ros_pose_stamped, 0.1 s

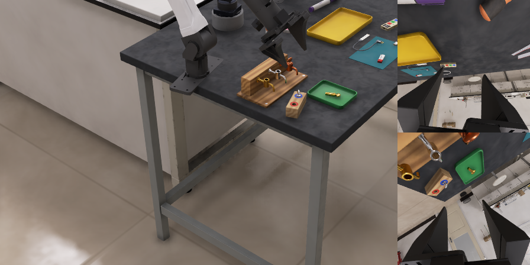R 351 -300 127, 71 0 -70, 33 88 33, 69. L 324 312 131, 53 -14 -83, 49 86 17, 75. Camera 914 -1673 986, -43 68 -59, 87 50 -5
right_pose: {position: {x: 0.3511, y: -0.3000, z: 0.1275}, orientation: {x: 0.224, y: 0.896, z: 0.092, w: 0.373}}
right_gripper: {position: 0.0690}
left_pose: {position: {x: 0.3237, y: 0.3120, z: 0.1312}, orientation: {x: 0.268, y: 0.919, z: 0.008, w: 0.288}}
left_gripper: {position: 0.0750}

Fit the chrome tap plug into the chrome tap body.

right_pose: {position: {x: 0.3499, y: -0.3028, z: 0.1207}, orientation: {x: 0.241, y: 0.900, z: 0.082, w: 0.353}}
right_gripper: {position: 0.0600}
